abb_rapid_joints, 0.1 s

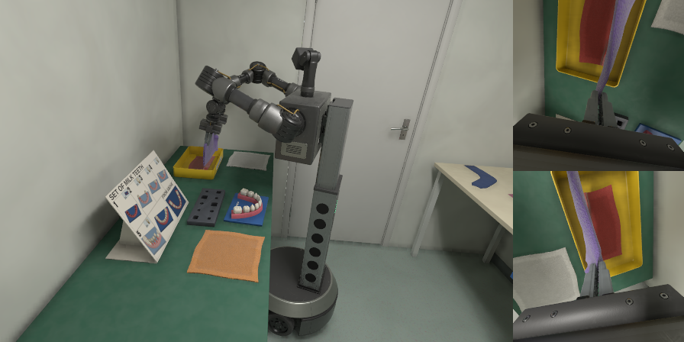R joints 111 15 -115 93 -64 8 61, 598 -118 1010, 21 6 -98, 94 28 22, 4. L joints 115 3 -116 98 -67 9 109, 546 62 1010, 21 6 -98, -94 -27 -22, 4. Torso joints 742. Base. Camera -215 1431 1588, 29 -86 -43, -94 -35 6
T_ROB_R: MoveAbsJ [111.2,15.0,-114.6,92.5,-64.1,8.4,61.4], vmax, fine, tool0;
T_ROB_R: g_MoveTo 4.0;
T_ROB_L: MoveAbsJ [114.7,3.5,-116.0,97.7,-67.0,9.5,108.5], vmax, fine, tool0;
T_ROB_L: g_MoveTo 4.1;
Set_torso [742.0];
Set_base [0.0,0.0,0.0];

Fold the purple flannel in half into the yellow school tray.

T_ROB_R: MoveAbsJ [109.8,14.3,-115.7,84.1,-61.8,8.3,54.9], vmax, fine, tool0;
T_ROB_R: g_MoveTo 2.4;
T_ROB_L: MoveAbsJ [113.6,0.8,-118.1,88.1,-66.5,9.3,102.3], vmax, fine, tool0;
T_ROB_L: g_MoveTo 2.6;
Set_base [-0.1,0.0,0.0];
